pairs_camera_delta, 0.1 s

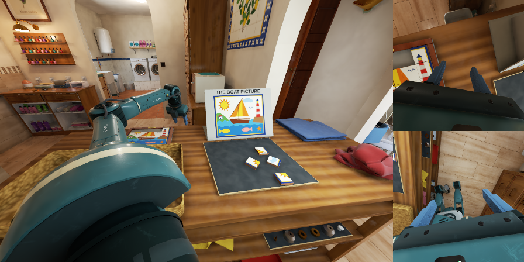R 392 84 -57, 0 87 50, 55 42 -73, 110. L -93 -54 778, 12 65 75, 93 18 -31, 58. Base. Head 57 30. Camera 443, 0 -87 -50

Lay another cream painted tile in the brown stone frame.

R: position x=+0 y=+0 z=+0 | L: position x=+59 y=+14 z=-27 rotation rx=+0.0 ry=+12.4 rz=+6.6 | base forward=+0 left=+0 turn_left=+0.0
